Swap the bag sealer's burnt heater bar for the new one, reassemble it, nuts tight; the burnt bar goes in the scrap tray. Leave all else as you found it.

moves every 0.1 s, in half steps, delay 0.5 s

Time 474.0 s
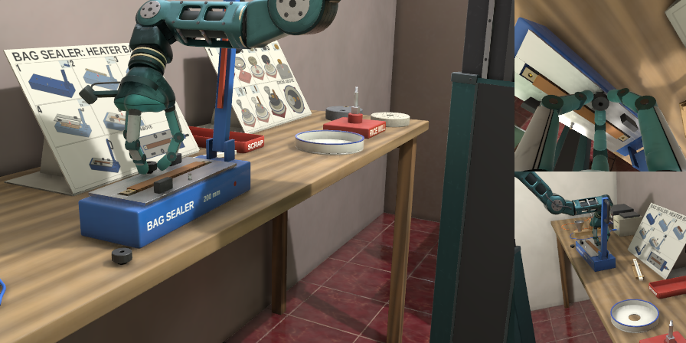C515 R453561491501600500536500593027t500478652i519511653m481511652e519497480

R500500500502566502500t500504500i496498500m504498500
R500500498502518502500t500504500i501501500m504498500
R500500500502462500500t500502499i496498498m503498498
R502502500502418498500i495497497
R500500502500394498500
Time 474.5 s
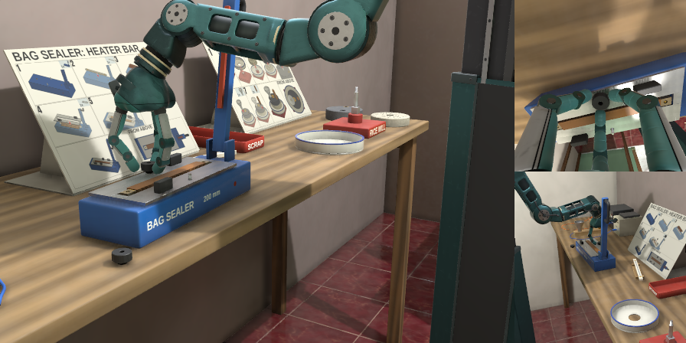C515 R453561491501600499596500526031t500476652i521512652m479512652e532506472

R498500500498388500500t500503499i495497498m502499499
R498500500498386500500t500504498i495497498m503499499
R498498500500384500500t500504498i494496498m504498499
R498498500500386500500t500505498i493496497m505497498
R498500500500386500500
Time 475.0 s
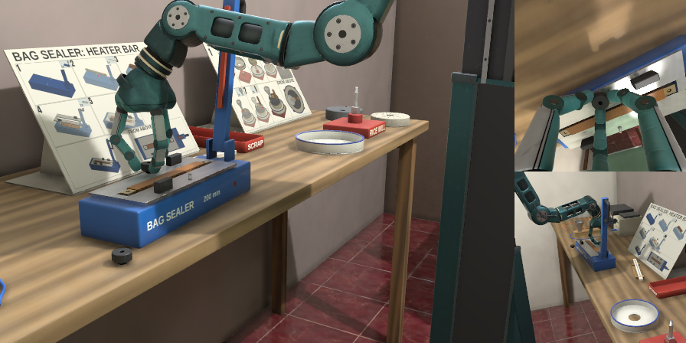C515 R453561491500600500600500507024t500479652i518511652m483510652e532506471

R498500498498386500500
R498498498500388498500t500504498i495496497m504498498
R500498498500426498500t500501499i498498499m502499499
R500498498500476498500t500499500i501500500m499500500
R500500498502534500500t500499500
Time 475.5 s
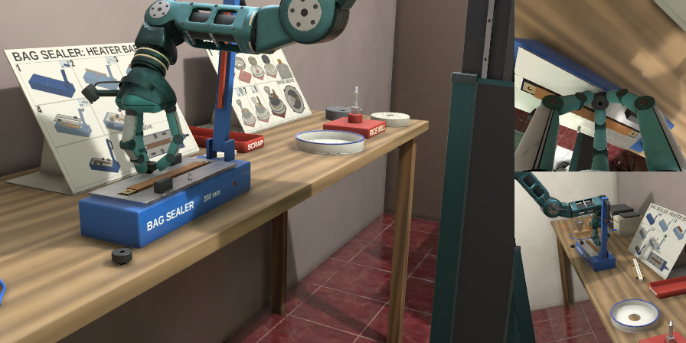C515 R453561491500600501536499593022t500480652i517510652m484509651e519498480

R500500500502582500500t500498500i502501500m499500500
R502500500500608500500t500497500i503501500m499501499
R502500500500614500500t500497500i503502500
R502502500500616500500i502501500m499501500
R500502500500614502500i502501500m498501500
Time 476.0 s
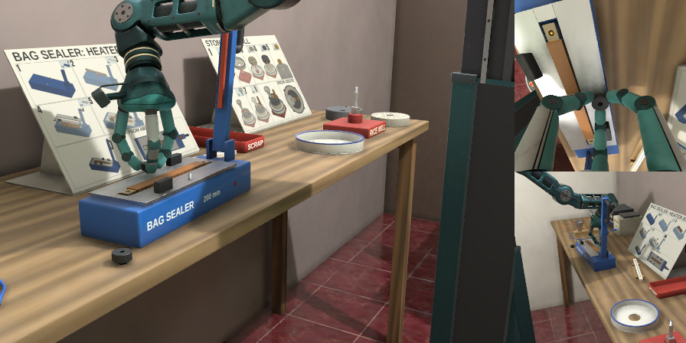C515 R453561491500600499464501593024t500480651i517510652m482510652e506486484

R500500498500614502500t500499501m497502501
R502500498502614500500i500500501m499500501
R502500500502612500500t500503501i497498501m502499501
R500500500502608502500t500504500
R498500500500574502500t500505500i495497500m504498500
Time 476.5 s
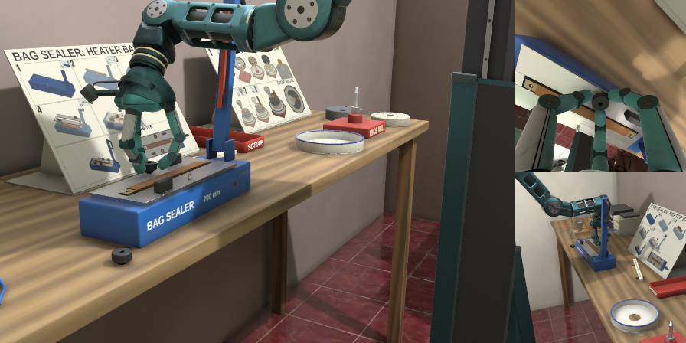C515 R453561491501600500551500586030t500476651i520512652m481511651e521499479

R500500498500528502500t500505500m504498500
R500500500502472500500t500502499i496498498m503498499
R502502500502424500500t500503498i494497497m503498498
R502502500500398500500t500502498i495497497m502499498
R500500500500388500500t500503499
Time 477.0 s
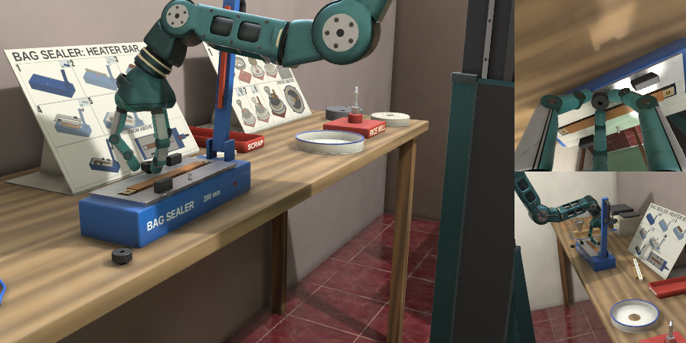C515 R453561491501600500600499501028t500478652i519511653m480511652e533506471

R500500500500386500500t500504499i495497498m503498499
R500500500500386500500t500504498i494497497
R500500500500386498500t500504498i493496497m505497498
R500500500500386498500t500505498
R498498500500386498500
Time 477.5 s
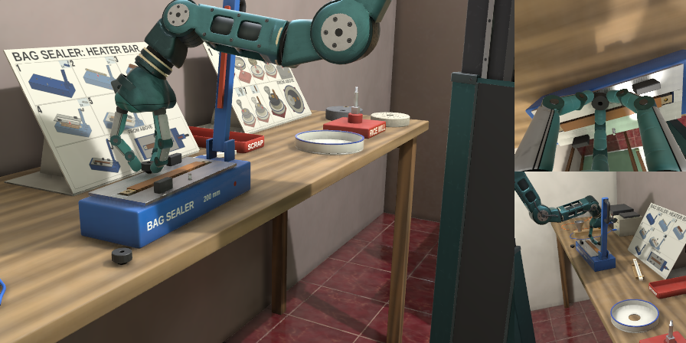C515 R453561491500600500597500523023t500480652i517510652m483510652e531505473

R498498500500386500500
R500498498498418500500t500502499i497498499m502498499
Rt500499500i501500500m501500500
R500500498500522498500m499500500
R500500500502574500500t500498500i501501500m499501500
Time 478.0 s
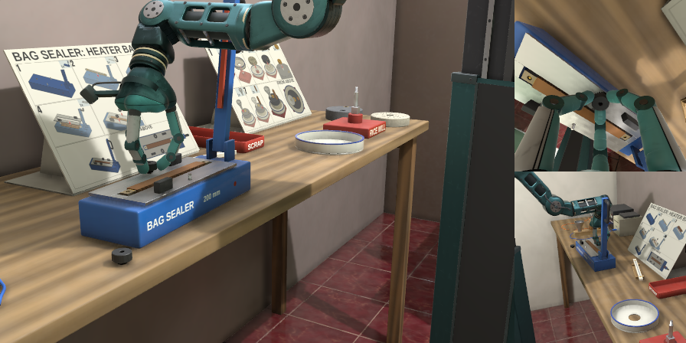C515 R453561491500600501530499595022t500480652i517510652m483510651e516496481

R500500500502606500500t500497500i502501500m498501500
R502500500500614500500t500496500i503502500m498501500
R500500500500614502500t500498500
R500500500500614502500t500498500i503502500m498501500
R500500498500614502500m498501500
